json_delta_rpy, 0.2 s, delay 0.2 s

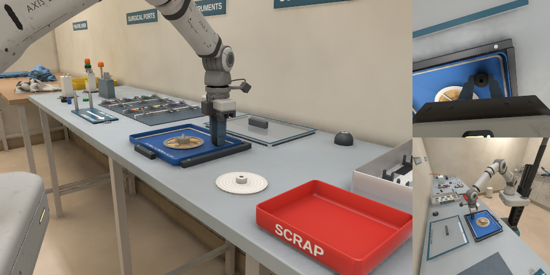R 577 429 24, -1 1 -100, 21 -98 -1, 29. Camera 294 -400 294, 28 92 -29, 96 -29 -1

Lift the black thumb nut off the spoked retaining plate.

{"arm": {"grip": 0.39}}
